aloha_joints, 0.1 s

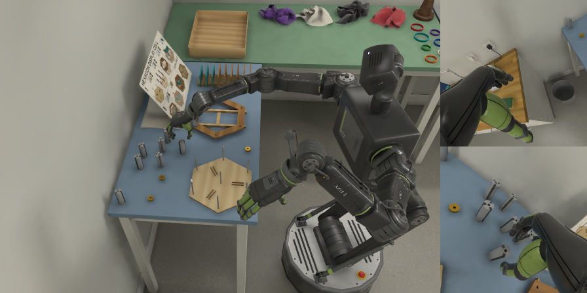R joints 86 28 -81 51 57 -65 46, 716 -270 962, 0 1 -100, 95 -31 0, 51, tips 15 14 124, 24 80 125, 6 80 125, -10 40 66, -21 39 59. L joints 125 50 -80 73 86 -98 23, 524 340 1287, -1 0 -100, -100 0 1, 96, tips 15 12 123, 21 -106 124, 4 -106 125, -13 -107 122, -28 -104 102. Torso joints 403. Base. Camera 712 924 2207, -9 -66 -75, -99 17 -3
[2.175, 0.870, -1.395, 1.277, 1.501, -1.707, 0.397, 1.00, 0.015, 0.012, 0.123, 0.021, -0.106, 0.124, 0.004, -0.106, 0.125, -0.013, -0.107, 0.122, -0.028, -0.104, 0.102, 1.500, 0.480, -1.411, 0.885, 0.999, -1.142, 0.797, 0.53, 0.015, 0.014, 0.124, 0.024, 0.080, 0.125, 0.006, 0.080, 0.125, -0.010, 0.040, 0.066, -0.021, 0.039, 0.059, 0.403, 0.000, 0.000, 0.000]

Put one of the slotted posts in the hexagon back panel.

[2.175, 0.869, -1.395, 1.277, 1.501, -1.707, 0.397, 1.00, 0.015, 0.012, 0.123, 0.021, -0.106, 0.124, 0.004, -0.106, 0.125, -0.013, -0.107, 0.122, -0.028, -0.104, 0.102, 1.488, 0.481, -1.411, 0.885, 0.993, -1.130, 0.800, 0.47, 0.015, 0.019, 0.124, 0.024, 0.075, 0.125, 0.006, 0.075, 0.125, -0.010, 0.040, 0.066, -0.021, 0.039, 0.059, 0.403, 0.000, 0.000, 0.000]
